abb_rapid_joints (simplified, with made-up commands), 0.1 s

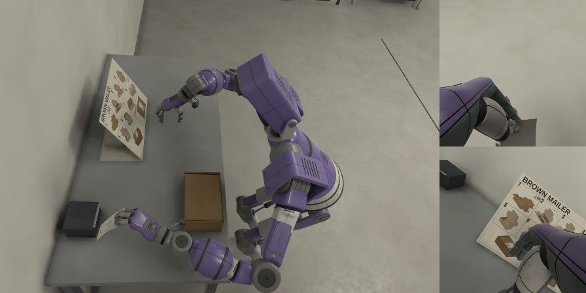R joints 78 60 -34 124 54 -91 46, 505 -249 963, 0 0 -100, 100 0 0, 62, tips 15 8 125, 21 85 125, 4 85 125, -13 86 122. L joints 55 56 -25 102 -23 -2 84, 648 255 1012, 82 -34 -47, -44 17 -88, 0, tips 13 -43 123, 21 -51 125, 3 -53 125, -12 -44 119. Torso joints 374. Base. Camera 457 792 2054, -12 -63 -77, -99 5 11
T_ROB_R: MoveAbsJ [77.8,59.9,-33.5,124.4,54.0,-90.7,45.9], v10, fine, tool0;
T_ROB_R: g_MoveTo 62.0;
T_ROB_R: Set_thumb [15.3,8.3,124.6];
T_ROB_R: Set_index [21.1,85.4,125.0];
T_ROB_R: Set_middle [3.9,85.2,125.4];
T_ROB_R: Set_ring [-12.6,86.0,121.5];
T_ROB_L: MoveAbsJ [54.9,56.4,-24.9,102.0,-23.3,-1.8,84.0], v10, fine, tool0;
T_ROB_L: g_MoveTo 0.0;
T_ROB_L: Set_thumb [13.4,-43.3,123.1];
T_ROB_L: Set_index [20.7,-51.3,125.1];
T_ROB_L: Set_middle [2.9,-53.3,125.1];
T_ROB_L: Set_ring [-11.7,-43.8,118.5];
Set_torso [373.7];
Set_base [0.0,0.0,0.0];

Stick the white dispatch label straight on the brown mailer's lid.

T_ROB_R: MoveAbsJ [77.3,60.7,-33.0,125.2,54.4,-90.4,46.2], v50, fine, tool0;
T_ROB_R: g_MoveTo 61.9;
T_ROB_R: Set_thumb [15.4,8.1,124.6];
T_ROB_R: Set_index [21.0,85.5,125.0];
T_ROB_R: Set_middle [3.9,85.4,125.4];
T_ROB_R: Set_ring [-12.6,85.7,121.6];
T_ROB_L: MoveAbsJ [54.3,56.7,-24.4,103.1,-23.3,-2.4,84.0], v50, fine, tool0;
T_ROB_L: Set_thumb [21.3,-78.7,101.7];
T_ROB_L: Set_index [19.0,-25.9,110.4];
T_ROB_L: Set_middle [4.7,-40.5,117.4];
T_ROB_L: Set_ring [-11.6,-44.4,119.3];
Set_base [-18.4,-7.9,0.0];
